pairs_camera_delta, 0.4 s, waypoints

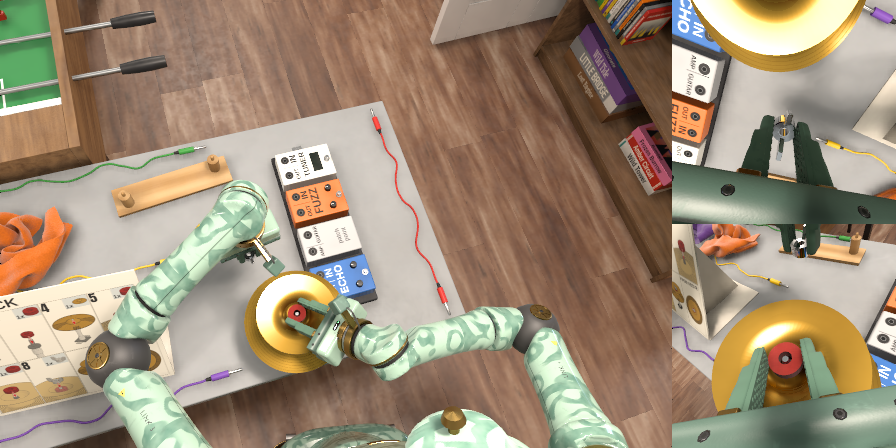R -69 167 1028, -75 -20 63, 50 -79 35, 33. L -164 55 1037, -9 36 93, -90 38 -23, 21. Base. Camera 1204, 8 -37 -93

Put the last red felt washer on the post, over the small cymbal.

R: position x=+0 y=+2 z=+5 grip=-10 | L: position x=+0 y=+0 z=+0 grip=-21 | base forward=+0 left=+0 turn_left=+0.0
